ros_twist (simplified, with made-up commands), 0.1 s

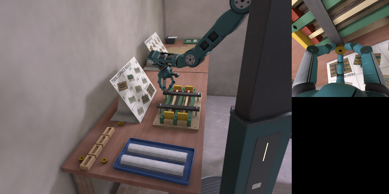R 458 225 91, 0 0 -100, -5 100 0, 26, tips 0 -22 151, 19 11 152, -18 11 152. Base. Camera -705 604 701, 86 -18 -47, -24 -97 -8

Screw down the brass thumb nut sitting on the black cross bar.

twist: {linear: {x: -0.001, y: 0.002, z: 0.004}, angular: {x: 0.00, y: 0.00, z: 1.63}}
gripper: {position: 0.028}
thumb: {thumb_x: 0.000, thumb_y: -0.010, thumb_z: -0.008}
index: {index_x: 0.000, index_y: 0.000, index_z: 0.000}
middle: {middle_x: 0.000, middle_y: 0.000, middle_z: 0.000}
cmd_vel: {linear: {x: 0.000, y: 0.000}, angular: {z: 0.00}}
